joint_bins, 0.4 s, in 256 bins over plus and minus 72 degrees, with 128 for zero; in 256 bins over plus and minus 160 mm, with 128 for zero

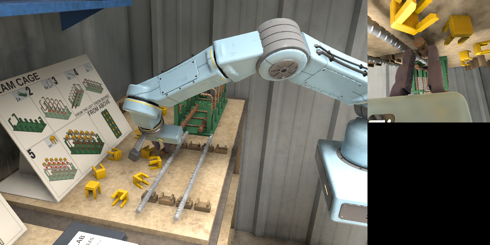R joints -43 63 -43 73 -11 74 82, 647 136 60, -1 -50 -87, 100 -3 0, 20. Torso joints 544. Base. Camera 376 880 468, 24 -89 -39, -97 -26 0

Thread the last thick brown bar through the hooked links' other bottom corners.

128 129 128 129 129 126 129 71 128 128 128 128
